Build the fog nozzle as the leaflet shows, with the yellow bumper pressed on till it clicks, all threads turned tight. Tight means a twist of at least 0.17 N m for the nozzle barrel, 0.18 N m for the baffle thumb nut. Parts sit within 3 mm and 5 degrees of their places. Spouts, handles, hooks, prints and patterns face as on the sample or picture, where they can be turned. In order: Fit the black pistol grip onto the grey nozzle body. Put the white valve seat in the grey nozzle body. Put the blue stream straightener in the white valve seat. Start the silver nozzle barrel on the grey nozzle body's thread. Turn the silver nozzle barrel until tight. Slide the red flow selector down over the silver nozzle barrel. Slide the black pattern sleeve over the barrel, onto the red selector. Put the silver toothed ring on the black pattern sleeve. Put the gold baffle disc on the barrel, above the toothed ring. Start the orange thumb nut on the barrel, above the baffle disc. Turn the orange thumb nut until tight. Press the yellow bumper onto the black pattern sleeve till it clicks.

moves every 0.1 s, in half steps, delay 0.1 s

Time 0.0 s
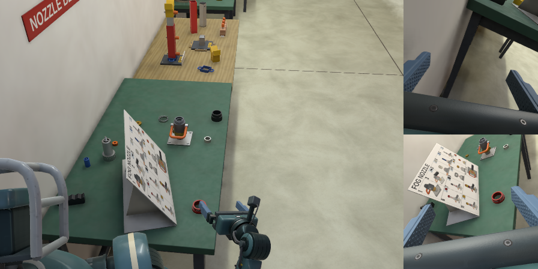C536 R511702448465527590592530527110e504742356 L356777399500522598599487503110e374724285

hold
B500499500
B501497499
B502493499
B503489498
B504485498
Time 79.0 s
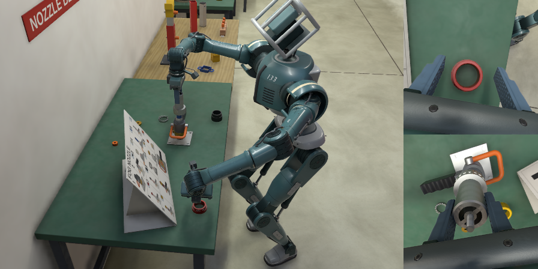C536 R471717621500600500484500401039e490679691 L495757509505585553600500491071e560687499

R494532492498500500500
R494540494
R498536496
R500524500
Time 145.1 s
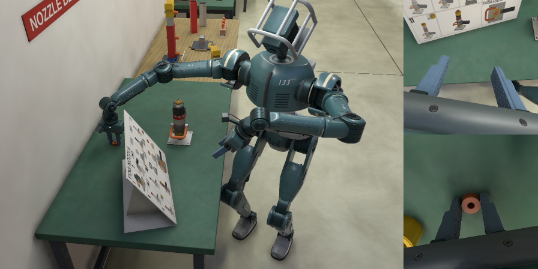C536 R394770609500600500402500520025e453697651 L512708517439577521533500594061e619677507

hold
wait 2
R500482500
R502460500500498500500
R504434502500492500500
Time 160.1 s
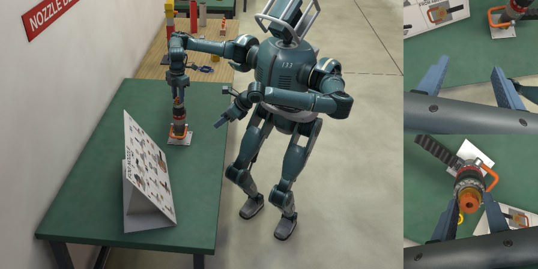C536 R471716619499600498575499434035e469678693 L515708563442577527542500591061e620677543

R500498500500434500500
R500500500500472500500
R500500500
hold
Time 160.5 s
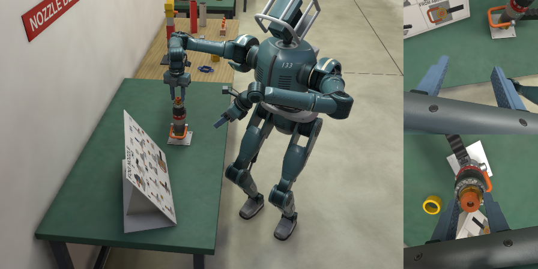C536 R471716619500600497595499469035e469679694 L515707563442577527542500591061e620677543

hold
hold
R500500500500502500464
hold
R500500500500500500500
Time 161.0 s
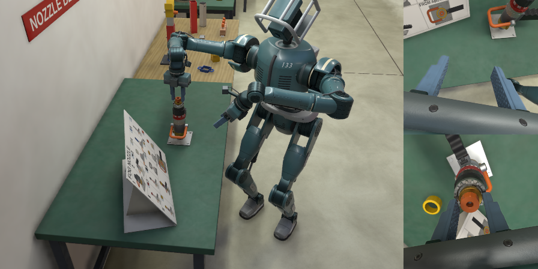C536 R471716619500600497595499469030e469679693 L515707563442577527542500591061e620677543

hold
R500500500500524500500
R500500500500566500500
R500500500500598502500
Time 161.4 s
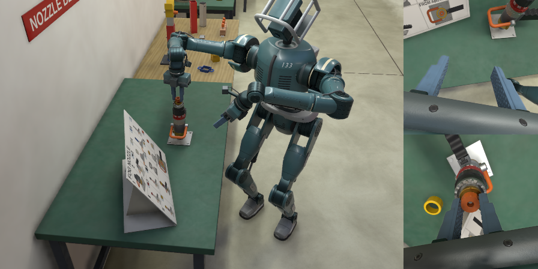C536 R471716619500600498593499463024e469679693 L515708563442577527542500591061e620677543

R500500500498610502500e502488500
R500500500498612502500
R502500500498612502500
R502500500498612502500
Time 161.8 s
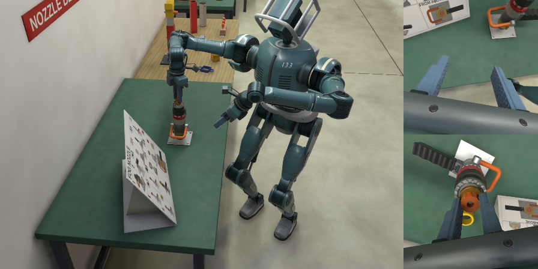C536 R471716619498600499544499410024e470677693 L515707563442577527542500591061e620677543

R502500498498612502500
R502500498498610502500e502490496
R502500498498612502500
R502500498498612502500
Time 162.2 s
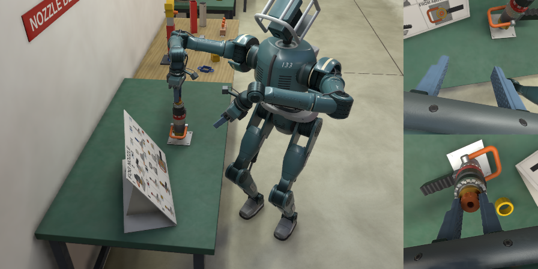C536 R471716620498600501466500406024e470676693 L514708563442577527542500591061e620677543

R502500498498614502500
R502500498498612502500e502490500
R500500496498612502500
R500500496498612504500
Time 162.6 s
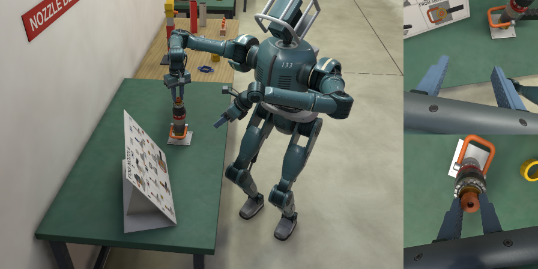C536 R471716620499600503409501459024e470675692 L515707563442577527542500591061e620677543

R500500496498612504500
R500500496498612504500e502490502
R500500496498612504500
R498500496500612504500
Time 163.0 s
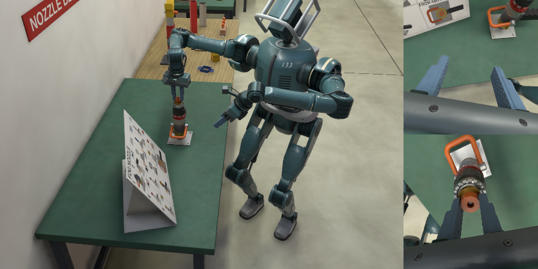C536 R471716620502600503407501537024e470673692 L515707563442577527542500591061e620676543

R498500496500612504500
R498500498500612504500e504490504
R498500498500614504500
R498500498500612504500
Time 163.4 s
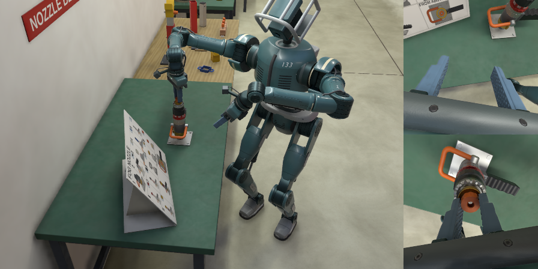C536 R471716620503600501462500593024e471672693 L515708563442577527542500591061e621677543

R498500498500612504500
R498500498500614502500e504486504
R498500498500614502500
R498500500500614502500
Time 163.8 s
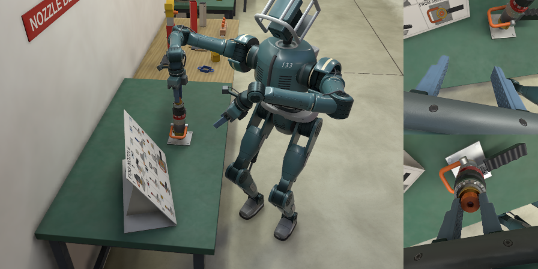C536 R471716619503600499540499592024e471670694 L515707563441577527541500591061e620677543

R498500500500612502500
R498500500500588502500
R498500500500544502500
R498500500500514502500
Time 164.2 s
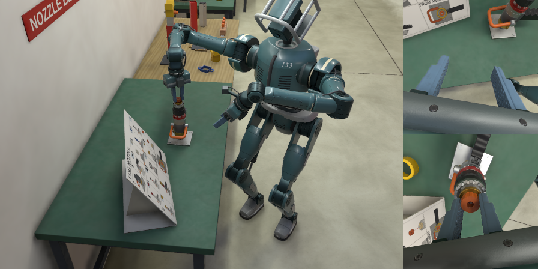C536 R471716619502600498592499540024e472669695 L515708563442577527542500591061e620677543

hold
hold
R500500500500500502511
hold
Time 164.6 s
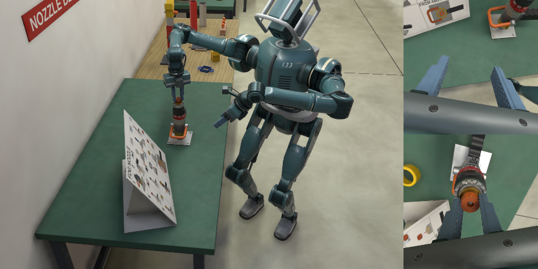C536 R471716619502600498594499534024e472669695 L515708563442577527542500591061e620677543

hold
R500500500
R500500500500476500500
R500500500500432500500
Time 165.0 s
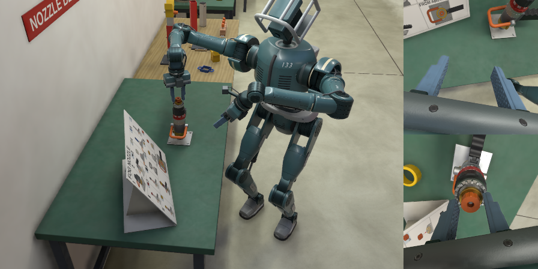C536 R471716619501600498594499534035e472669695 L515708563442577527542500591061e620677543

R500500502500400498500e498504498
R500500502502390498500
R500500500502390500500
R500502500500388500500
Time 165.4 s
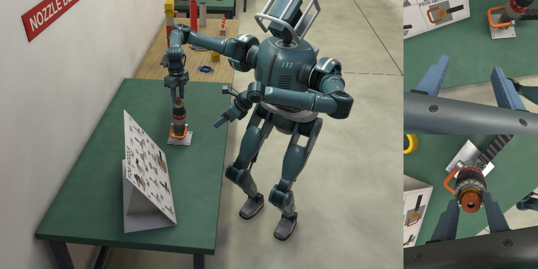C536 R471716619503600499558499581035e471670694 L515707563441577527542500591061e620676543

R500500500500386498500
R500500502502388498500e500502496
R500500500502388498500
R500500500500388498500
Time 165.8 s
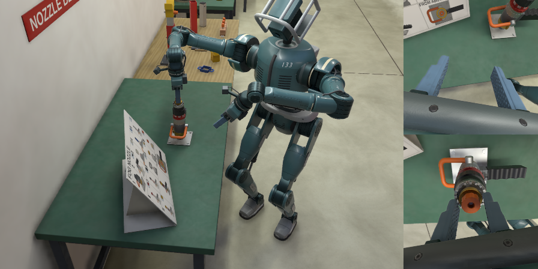C536 R471716619502600501482499598035e471672693 L515708563442577527542500591061e620677543

R500500500500388498500
R498500502500388500500
R498500500500388500500e498504496
R500500500500388498500
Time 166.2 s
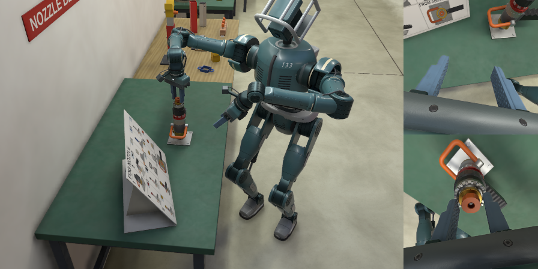C536 R471716619501600502417499555035e471673692 L515707563442577527542500591061e620677543

R500500500502388498500
R500500500502390500500
R500500498500388500500e500502502
R500500500500388498500
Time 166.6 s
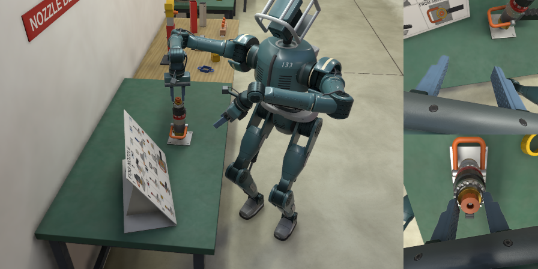C536 R471716619499600502402499479035e470675692 L515708563442577527542500591061e620676543

R498500500502388498500
R498500500502388498500
R500500498500388498500
R500500498500390498500e500502504
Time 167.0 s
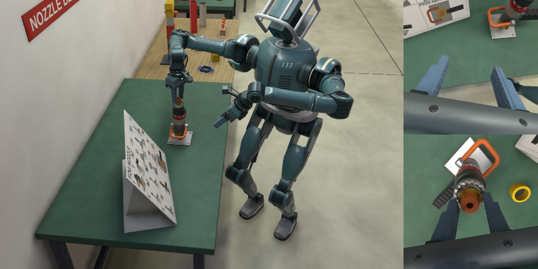C536 R471716619498600501448500415035e470676692 L515708563442577527542500591061e620676543

R500500500502390500500
R500500500502388500500
R502500500502388498500
R500500500500388498500
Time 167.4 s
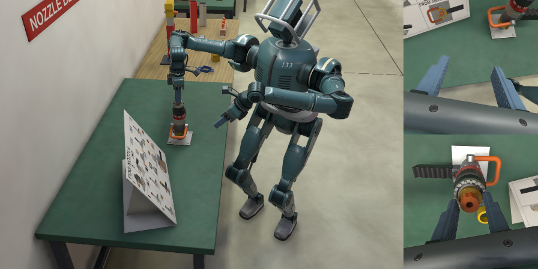C536 R471716619497600499525500403035e470677693 L515708563441577527542500591061e620677543

R500500498500388498500e500502502
R500500500502388498500
R502500498502410500500
R502502500500454500500
